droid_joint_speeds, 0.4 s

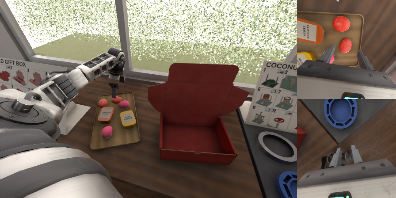R joints 102 64 -111 129 -102 74 -114, 372 -236 148, 18 0 -98, 0 -100 0, 31. L joints 39 60 -27 61 -127 96 -62, 421 581 72, -10 14 -99, 76 65 1, 70. Torso joints 372. Base. Head 42 40. Camera 103 56 514, 57 51 -65, 66 -75 0

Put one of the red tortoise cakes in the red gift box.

[0.00, 0.00, 0.00, 0.00, 0.00, 0.00, 0.00, 0.72, -0.12, -0.06, -0.04, -0.12, 0.00, -0.23, -0.06, 0.37, 0.000, 0.000, 0.000, 0.000, 0.00, 0.00]
